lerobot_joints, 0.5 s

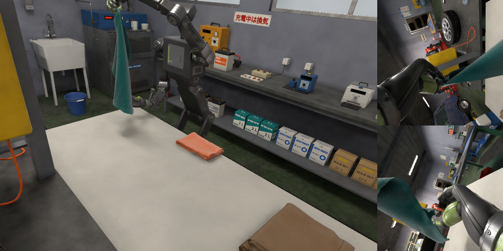R joints -6 -2 -35 88 50 50 47, 455 -27 967, 74 48 47, 55 -84 0, 46, tips 15 16 124, 21 77 125, 4 78 126, -12 79 122, -27 81 110. L joints 140 -10 -98 50 71 -98 -3, 532 13 1466, 36 82 -44, -90 42 7, 0, tips 16 -47 121, 21 -55 125, 4 -55 124, -12 -50 122, -27 -52 109. Torso joints 474. Base. Camera 1216 1193 1549, -65 -59 -47, -70 71 8
{"right_j1.pos": -6.2, "right_j2.pos": -1.9, "right_j3.pos": -34.8, "right_j4.pos": 87.9, "right_j5.pos": 49.5, "right_j6.pos": 50.0, "right_j7.pos": 46.8, "right_grip.pos": 48, "right_thumb_x.pos": 14.8, "right_thumb_y.pos": 16.2, "right_thumb_z.pos": 124.2, "right_index_x.pos": 21.1, "right_index_y.pos": 77.4, "right_index_z.pos": 125.3, "right_middle_x.pos": 3.7, "right_middle_y.pos": 77.9, "right_middle_z.pos": 125.5, "right_ring_x.pos": -12.2, "right_ring_y.pos": 78.8, "right_ring_z.pos": 121.7, "right_little_x.pos": -27.1, "right_little_y.pos": 80.6, "right_little_z.pos": 109.5, "left_j1.pos": 139.9, "left_j2.pos": -9.9, "left_j3.pos": -97.9, "left_j4.pos": 50.0, "left_j5.pos": 71.0, "left_j6.pos": -97.7, "left_j7.pos": -3.4, "left_grip.pos": 0, "left_thumb_x.pos": 15.5, "left_thumb_y.pos": -47.2, "left_thumb_z.pos": 121.4, "left_index_x.pos": 21.3, "left_index_y.pos": -54.7, "left_index_z.pos": 125.3, "left_middle_x.pos": 4.2, "left_middle_y.pos": -55.2, "left_middle_z.pos": 123.9, "left_ring_x.pos": -12.3, "left_ring_y.pos": -50.3, "left_ring_z.pos": 121.7, "left_little_x.pos": -27.5, "left_little_y.pos": -52.2, "left_little_z.pos": 109.4, "t1.pos": 474.2, "forward.pos": 0.0, "left.pos": 0.0, "turn_left.pos": 0.0}

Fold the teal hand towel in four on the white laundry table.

{"right_j1.pos": -2.3, "right_j2.pos": -1.1, "right_j3.pos": -37.2, "right_j4.pos": 86.0, "right_j5.pos": 55.1, "right_j6.pos": 51.6, "right_j7.pos": 43.4, "right_grip.pos": 48, "right_thumb_x.pos": 14.8, "right_thumb_y.pos": 16.0, "right_thumb_z.pos": 124.2, "right_index_x.pos": 21.1, "right_index_y.pos": 78.1, "right_index_z.pos": 125.3, "right_middle_x.pos": 3.7, "right_middle_y.pos": 78.0, "right_middle_z.pos": 125.6, "right_ring_x.pos": -12.2, "right_ring_y.pos": 79.0, "right_ring_z.pos": 121.6, "right_little_x.pos": -27.0, "right_little_y.pos": 80.6, "right_little_z.pos": 109.5, "left_j1.pos": 139.9, "left_j2.pos": -9.9, "left_j3.pos": -97.9, "left_j4.pos": 50.0, "left_j5.pos": 70.9, "left_j6.pos": -97.8, "left_j7.pos": -3.4, "left_grip.pos": 0, "left_thumb_x.pos": 21.0, "left_thumb_y.pos": -80.6, "left_thumb_z.pos": 99.2, "left_index_x.pos": 19.6, "left_index_y.pos": -31.7, "left_index_z.pos": 112.8, "left_middle_x.pos": 4.3, "left_middle_y.pos": -45.7, "left_middle_z.pos": 119.3, "left_ring_x.pos": -12.3, "left_ring_y.pos": -50.7, "left_ring_z.pos": 121.7, "left_little_x.pos": -27.5, "left_little_y.pos": -52.2, "left_little_z.pos": 109.4, "t1.pos": 474.3, "forward.pos": 0.1, "left.pos": 0.0, "turn_left.pos": 0.0}
